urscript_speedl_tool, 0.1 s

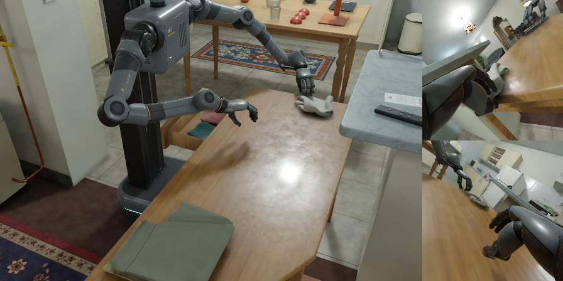R 129 865 1402, 40 91 12, 87 -42 25, 44, tips 17 17 124, 26 77 124, 6 77 125, -15 77 121. L 442 931 1743, 6 86 -51, -11 51 85, 15, tips 17 -35 121, 25 -66 123, 6 -69 123, -14 -68 121. Base. Camera 1657, -1 57 82, 100 1 0

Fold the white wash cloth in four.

speedl(in_tool([0.000, 0.000, 0.000, 0.00, 0.00, 0.00]), a=5) # right
rq_move(138) # right
set_thumb([0.000, 0.000, 0.000]) # right
set_index([0.000, 0.000, 0.000]) # right
set_middle([0.000, 0.000, 0.000]) # right
set_ring([0.000, 0.000, 0.000]) # right
speedl(in_tool([-0.006, 0.000, -0.014, 0.00, 0.00, 0.00]), a=5) # left
rq_move(184) # left
set_thumb([0.000, 0.000, 0.000]) # left
set_index([-0.001, -0.042, -0.002]) # left
set_middle([0.000, 0.000, 0.000]) # left
set_ring([0.000, 0.000, 0.000]) # left
set_base([0.000, 0.000, 0.00])
